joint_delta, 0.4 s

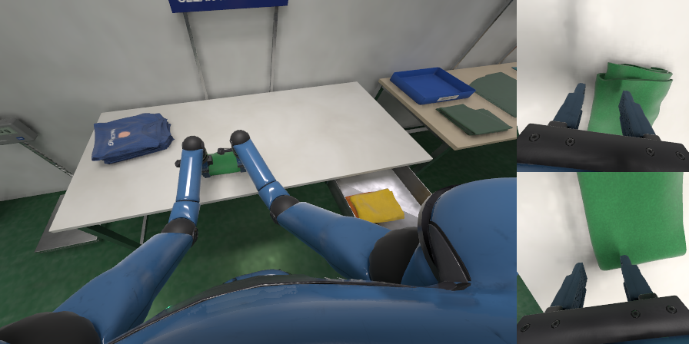R joints -17 34 69 -4 -91 108, 650 -52 878, 20 0 -98, 98 -2 20, 50. L joints -10 31 73 -2 -93 -82, 654 124 878, 20 0 -98, 98 -2 20, 50. Torso joints 681. Base. Head -12 55. Camera 101 -15 1596, 56 -12 -82, -21 -98 0

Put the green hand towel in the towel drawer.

R502507465501528499500 L501507464500529500500 B500500500
